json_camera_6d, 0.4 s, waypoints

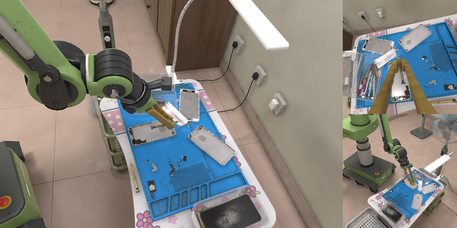R -8 21 680, 42 39 82, 35 76 -55, 6. Camera 620, 9 -61 -79
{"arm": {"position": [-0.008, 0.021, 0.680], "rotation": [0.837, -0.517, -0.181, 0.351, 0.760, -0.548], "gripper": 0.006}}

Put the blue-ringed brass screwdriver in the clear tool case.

{"arm": {"position": [-0.048, -0.047, 0.732], "rotation": [0.882, -0.394, -0.257, 0.185, 0.793, -0.581], "gripper": 0.006}}
